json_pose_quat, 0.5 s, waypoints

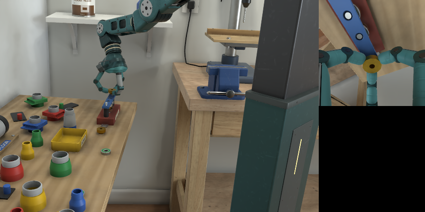R 549 26 73, 7 2 -100, 98 -21 6, 24, tips 0 -20 134, 18 10 136, -18 10 135. Base. Camera -500 880 501, 65 -69 -33, -72 -70 6
{"arm": {"position": [0.549, 0.026, 0.073], "rotation": [0.016, 0.776, 0.630, 0.032], "gripper": 0.024, "thumb": [0.000, -0.020, 0.134], "index": [0.018, 0.010, 0.136], "middle": [-0.018, 0.010, 0.135]}, "base": [0.000, 0.000, 0.000]}

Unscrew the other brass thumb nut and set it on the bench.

{"arm": {"position": [0.550, 0.027, 0.073], "rotation": [0.021, 0.284, 0.959, 0.009], "gripper": 0.009, "thumb": [0.000, -0.016, 0.132], "index": [0.009, 0.006, 0.130], "middle": [-0.009, 0.005, 0.130]}}
